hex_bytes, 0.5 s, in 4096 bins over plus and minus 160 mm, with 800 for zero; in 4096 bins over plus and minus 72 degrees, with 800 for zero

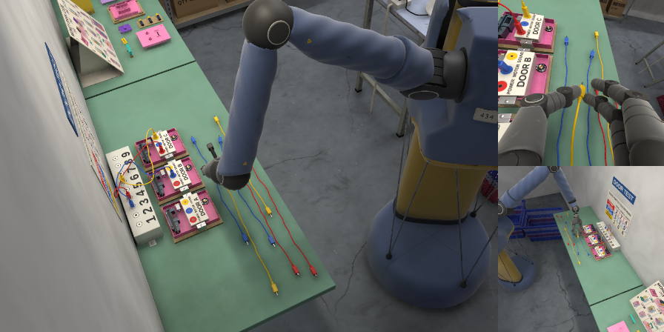R -208 1284 1054, -15 70 70, 93 -14 34, 9, tips 0 -11 173, 15 27 178, -15 14 177. Base. Camera 1375, -6 78 63, 100 8 0

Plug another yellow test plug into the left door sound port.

8C772567A80B63E9C9FFF800800800800800800800800800800800800
